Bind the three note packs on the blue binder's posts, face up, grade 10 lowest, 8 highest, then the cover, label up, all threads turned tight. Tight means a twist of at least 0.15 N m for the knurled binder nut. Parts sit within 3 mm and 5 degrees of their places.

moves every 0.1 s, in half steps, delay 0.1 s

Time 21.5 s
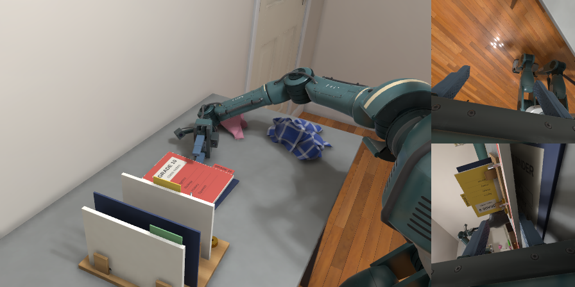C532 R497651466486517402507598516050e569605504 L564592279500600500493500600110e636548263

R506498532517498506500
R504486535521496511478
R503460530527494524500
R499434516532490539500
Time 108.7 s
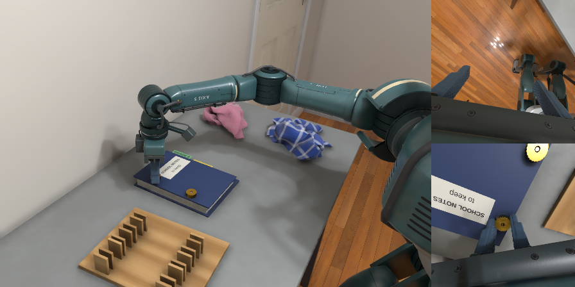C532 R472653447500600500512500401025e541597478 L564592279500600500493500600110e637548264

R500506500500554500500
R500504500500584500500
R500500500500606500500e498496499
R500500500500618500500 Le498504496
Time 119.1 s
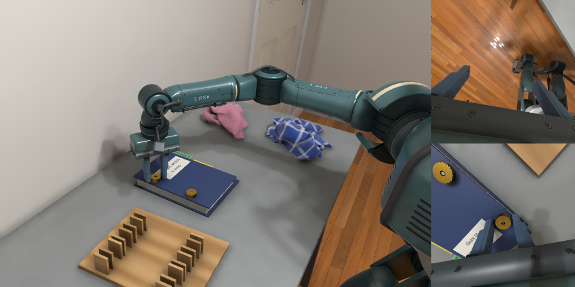C532 R472653448500600500424500435033e541597479 L564592279500600500493500600110e636549264

R498500499500380500500
R498500499500384500500
R501500498500404500500
R500500500500434500488
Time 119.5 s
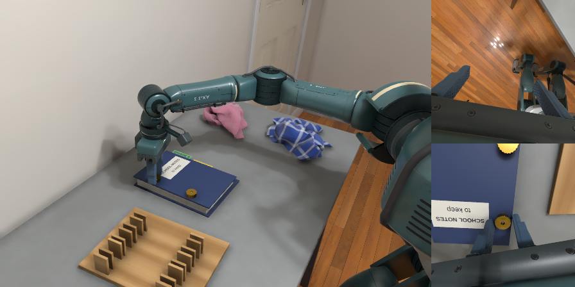C532 R472653447500600499495499400033e541597478 L564592279500600500493500600110e636549264

R500500500500488500500
R500500500500540500500
R502500501500582500500
R502500501500606500500
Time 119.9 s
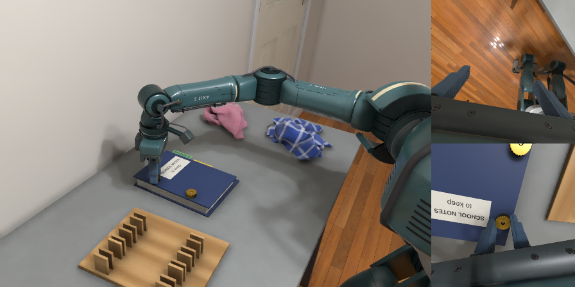C532 R472653447500600499475499403025e541597479 L564592279500600500493500600110e636549264

R502500501501618498495
R502500501501620498500
R502500501500620500500e499492502
R503500499500620500500
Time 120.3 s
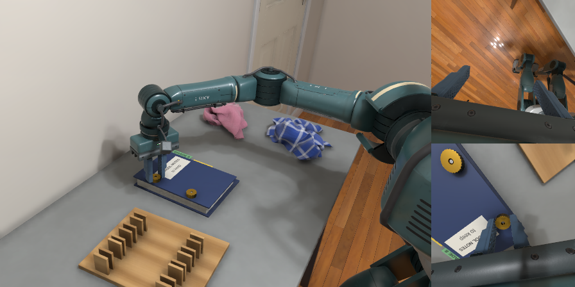C532 R472653448500600500410500457025e541597479 L564592279500600500493500600110e636549264

R501500498500622500500
R501500498498620499500
R501500498498620499500
R501500498500620500500
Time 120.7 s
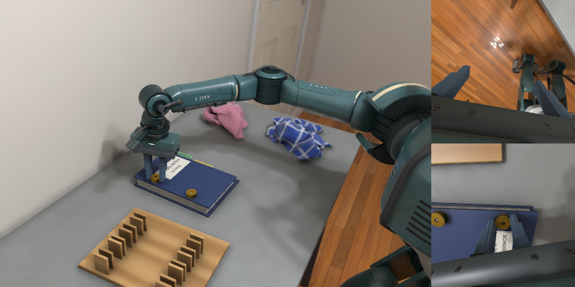C532 R472653448500600500410500544025e541597479 L564592279500600500493500600110e636549264

R501500498500620500500
R501500498500620500500
R500500500498620499500
R500500500498622499500
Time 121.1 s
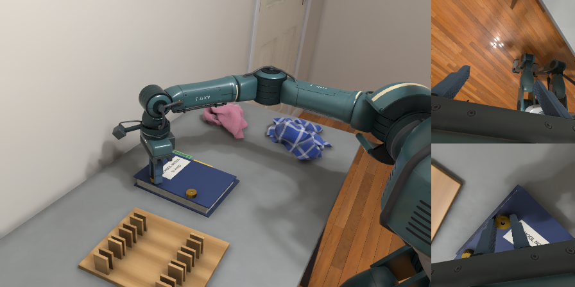C532 R472653447500600500477500597025e541597479 L564592279500600500493500600110e636549264

R500500500500622500500
R498500499500620500500
R498500499500620500500
R498500499500620500500
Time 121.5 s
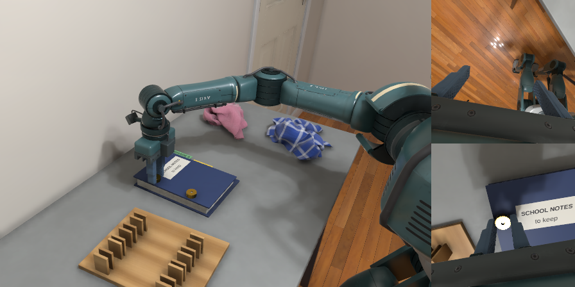C532 R472653447500600500562500578025e541598479 L564592279500600500493500600110e636549264

R500500500500620500500
R500500500500620500500
R500500500498622499500
R500500500498618499500
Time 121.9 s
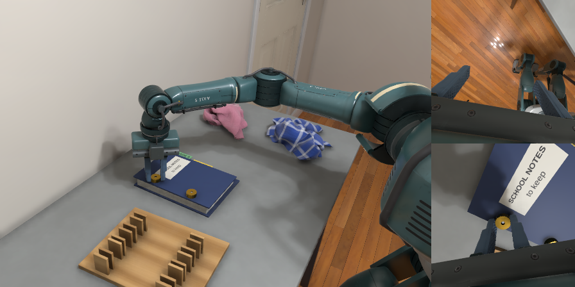C532 R472653447500600500600500501025e541598479 L564592279500600500493500600110e636549264

R500500500500596500500e498492499
R500500500501564498510
R500500500501512498508
R500500500500462500500
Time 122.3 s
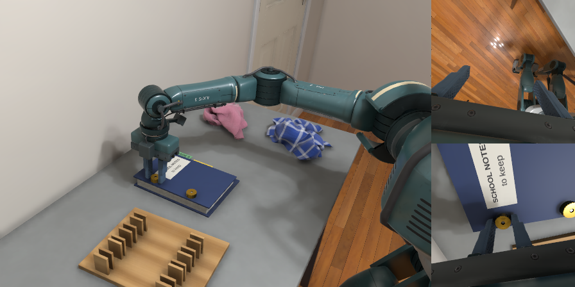C532 R472653447500600500590500456035e541597478 L564592279500600500493500600110e636549263

R500500500500420500500
R502500501500392500500
R502500501500382500500
R500500500500380500500
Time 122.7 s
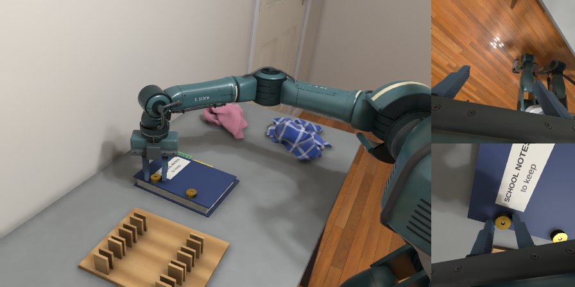C532 R472653447500600500596500526033e541598479 L564592279500600500493500600110e636549263

R500500500500380500500
R500500500500380500500
R502500501500380500500
R500500500499380502500
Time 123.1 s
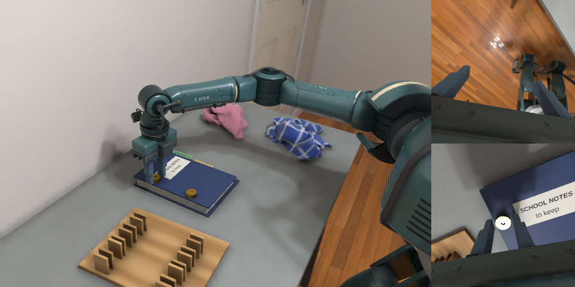C532 R472653447500600500540500592033e541598478 L564592279500600500493500600110e636549263

R500500500499380502500
R500500500500378500500
R499500502500378500500
R499500502500380500500
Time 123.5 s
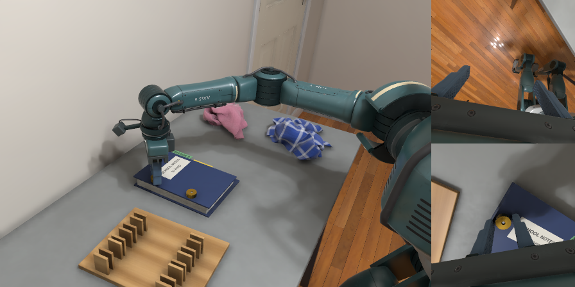C532 R472653447500600500453500588033e541598479 L564592279500600500493500600110e636549263

R500500500500380500500
R500500500500380500500
R500500500499380502500
R500500500499380502500
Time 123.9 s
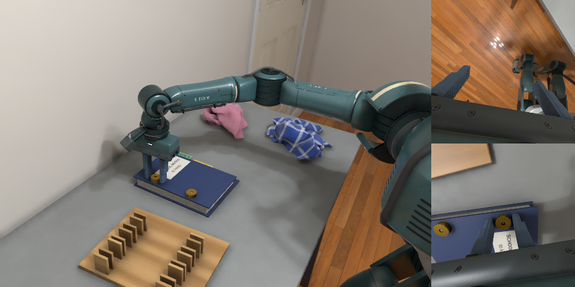C532 R472653447500600500402500519033e541598479 L564592279500600500493500600110e636549263

R500500500500380500500
R499500502500380500500
R498500499500380500500
R500500500500380500500e502490501
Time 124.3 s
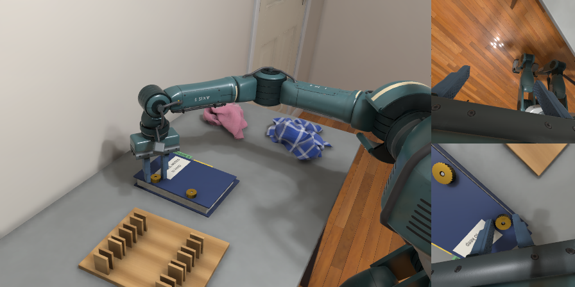C532 R472653448500600500424500436033e541598478 L564592279500600500493500600110e636549263

R500500500500380500500
R500500500500384500500
R498500499499404502500
R498500499499430502500
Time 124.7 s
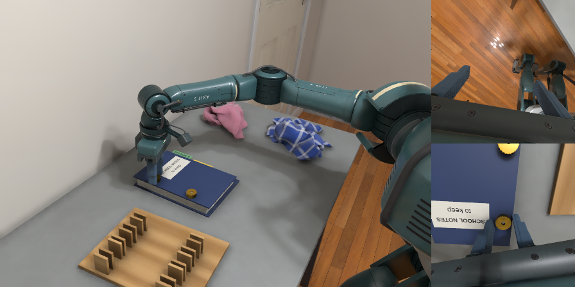C532 R472653447500600499495499400033e541597478 L564592279500600500493500600110e636549263

R500500500500462500500
hold
hold
hold
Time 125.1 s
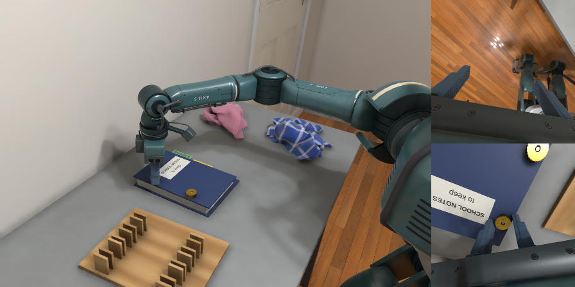C532 R472653447500600499512499401033e541597478 L564592279500600500493500600110e636549263

R500500500500526500488
R500500500500554500500
R500500500500584500500
R500500500500606500500
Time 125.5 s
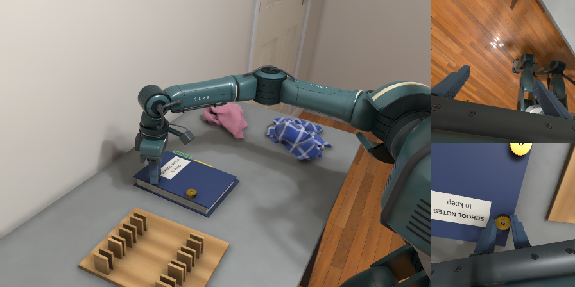C532 R472653447500600500475500403025e541597478 L564592279500600500493500600110e636549263

R500500500500618500500
R502500501500620500495
R502500501500620500500
R502500501500620500500
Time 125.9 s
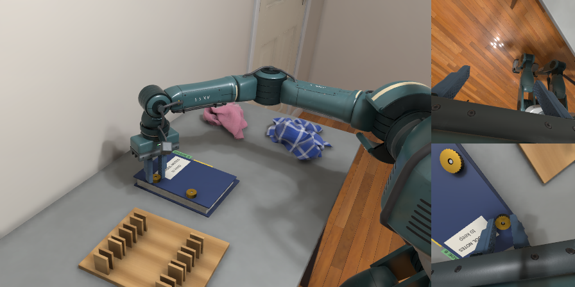C532 R472653448500600500410500457025e541597479 L564592279500600500493500600110e636549263

R500500500498620499500
R500500500498622499500
R500500500501622498500
R500500500501620498500e501496498
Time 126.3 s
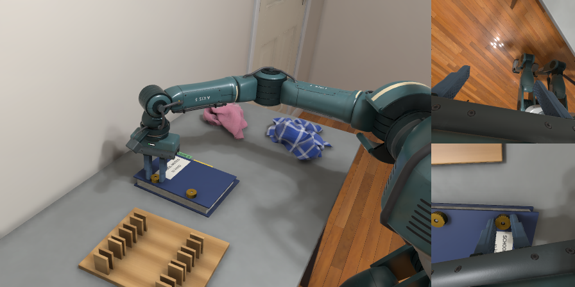C532 R472653448500600500410500544025e541598479 L564592279500600500493500600110e636549263

R500500500500620500500
R501500498500620500500
R501500498500620500500
R500500500500620500500
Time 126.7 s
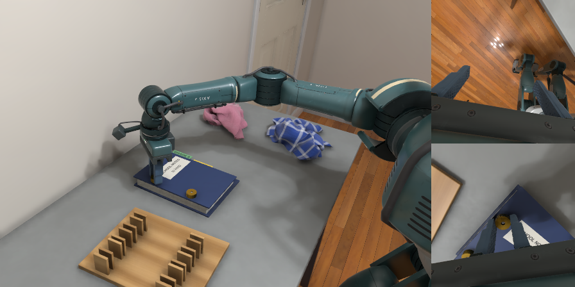C532 R472653447500600500478500597025e541598479 L564593279500600500493500600110e636548263

R500500500500622500500
R500500500500622500500
R500500500500620500500e499496502
R500500500500620500500
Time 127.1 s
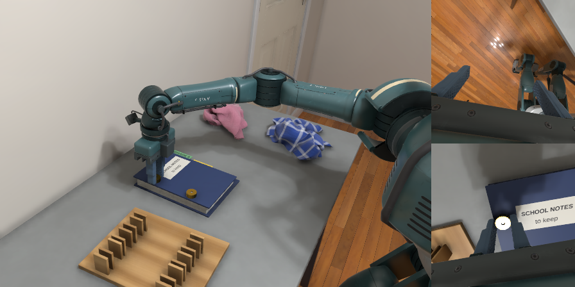C532 R472653447500600500570500571025e541598479 L564593279500600500493500600110e636549263

R500500500500620500500
R500500500498620499500
R500500500498620499500
R500500500500618500500
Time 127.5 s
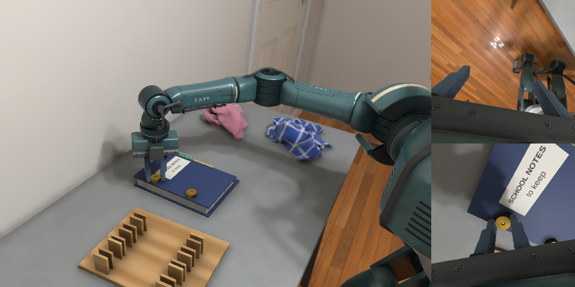C532 R472653447500600499600500501025e541598479 L564592279500600500493500600110e636550264

R500500500500596500500
R500500500500566500510
R500500500500512500507
R500500500500462500500
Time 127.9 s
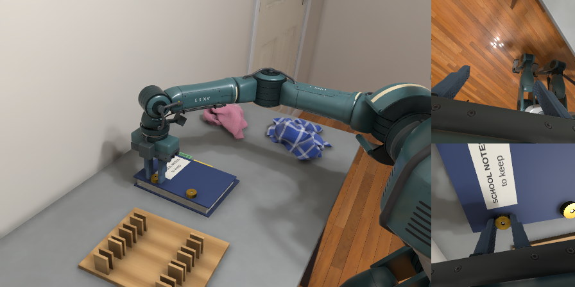C532 R472653447500600500590500456032e541598479 L564592279500600500493500600110e636550264

R500500500500420500500
R500500500500392500500
R500500500500382500500
R501500498500380500500
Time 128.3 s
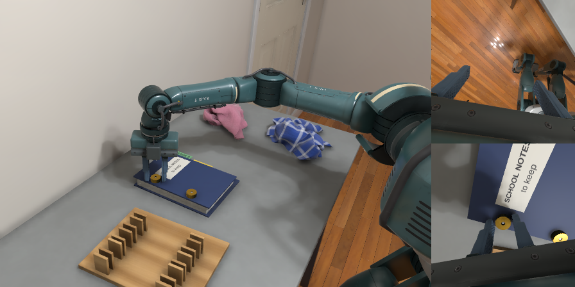C532 R472653447500600500597500526032e541598479 L564592279500600500493500600110e636550264

R501500498500380500500
R500500500500378500500e503490502
R499500502499378502500
R502500501499380502500
